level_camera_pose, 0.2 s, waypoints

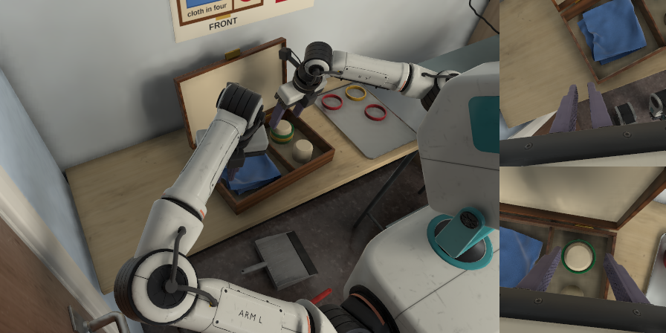R 117 753 804, -19 95 25, 81 0 59, 77. L -44 660 518, -14 97 21, 97 8 25, 19. Base. Camera 1652, 2 77 64, 100 -2 0
R529688451481595525581500559077 L489665380486597521597508525019 B500500500

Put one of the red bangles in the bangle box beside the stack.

R538685454479595524576500565082
